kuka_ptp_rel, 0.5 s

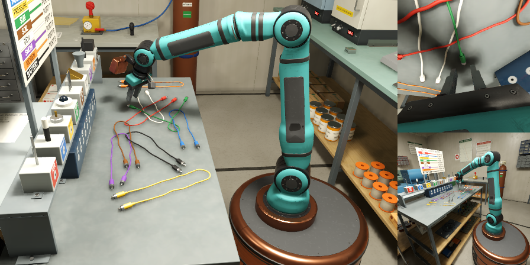R joints 21 5 107 -10 47 24, 712 -278 860, 30 -25 -92, 64 77 0, 32. Base. Camera 594 1147 1521, -10 -86 -51, -99 10 4

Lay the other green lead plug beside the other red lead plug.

PTP_REL {A1 -0.13, A2 0.86, A3 2.30, A4 -0.62, A5 -3.08, A6 0.94}
